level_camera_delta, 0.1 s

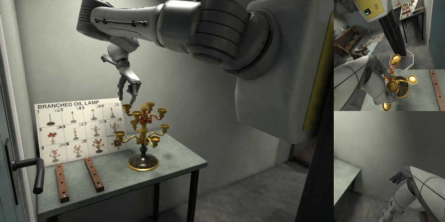R 392 75 1101, -8 100 -1, -31 -1 95, 104, tips 9 -10 133, 25 112 135, 7 113 135, -11 113 131. L -173 227 923, -16 98 -6, -88 -12 45, 31, tips 13 -16 134, 16 -78 136, 7 -49 68, -11 -47 61. Base. Camera 543, 1 28 96, 100 -5 0

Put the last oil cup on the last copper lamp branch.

R500500500500500500500t500500500i500500500r500500500 L491454493500500500509t499505500i500489500m500502508r500503507 B500500500
